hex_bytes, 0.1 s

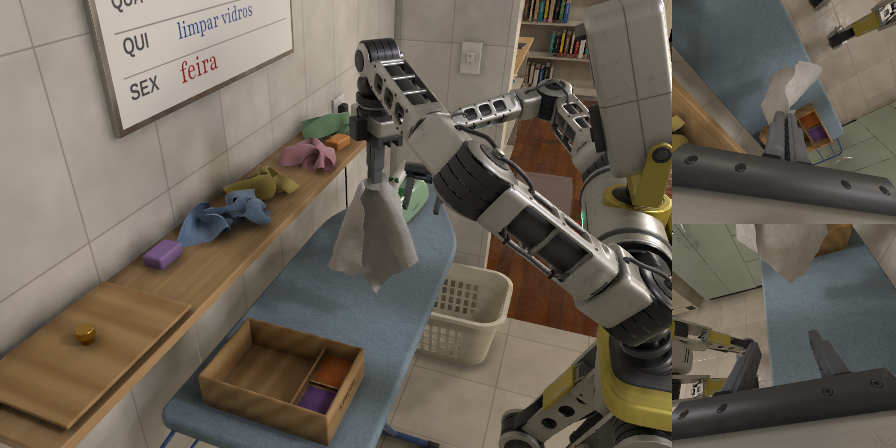R 181 596 1108, -29 65 -71, -92 0 38, 61. L 62 426 914, 0 100 0, 39 1 -92, 2. Base. Camera 1653, -1 50 87, 100 2 0

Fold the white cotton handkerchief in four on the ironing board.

80080080080080080072E8037F67FE8018018FAF54800800800
